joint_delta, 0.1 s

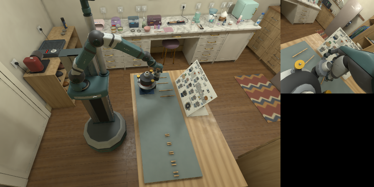R joints -95 32 93 18 0, -15 630 1090, 0 0 -100, -10 100 0, 21, tips -6 23 124, 36 72 125, 6 45 69. Torso joints 720. Base. Camera 852 393 1921, -62 6 -78, 11 99 0

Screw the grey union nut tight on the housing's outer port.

R500500500500500485t511509501i494489499m500500499 B500500500
